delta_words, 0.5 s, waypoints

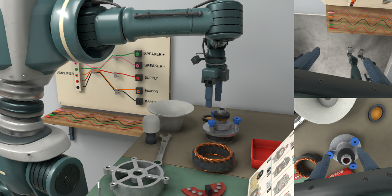R 225 345 1015, 0 100 0, 57 0 82, 68. L -448 231 1414, 0 100 0, 86 0 -51, 110. Base. Camera 481, 0 31 95, 100 2 0

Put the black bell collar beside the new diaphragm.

R right 28 down 6 near 16 cw 15 L up 1 B501500500
